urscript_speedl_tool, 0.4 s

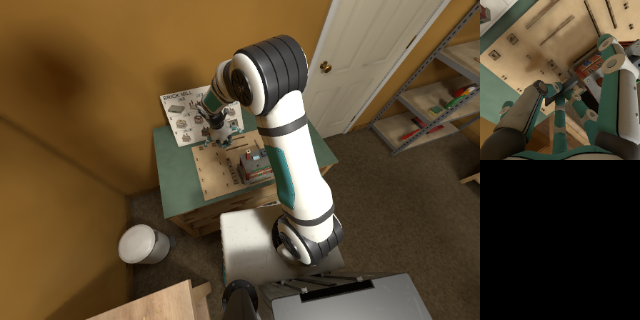R -66 722 523, 18 98 7, 33 1 -94, 3, tips 0 -8 146, 89 -29 145, 6 7 148, -7 9 147, -96 -31 142. Base. Camera 920, 0 86 51, 100 0 0

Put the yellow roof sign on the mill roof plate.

speedl(in_tool([0.132, 0.134, -0.072, 0.00, 0.00, 0.00]), a=5)
rq_move(255)
set_thumb([0.000, 0.000, 0.000])
set_index([0.000, 0.000, 0.000])
set_middle([0.000, 0.000, 0.000])
set_ring([-0.002, 0.000, 0.002])
set_little([0.000, 0.000, 0.000])
set_base([0.000, 0.000, 0.000])
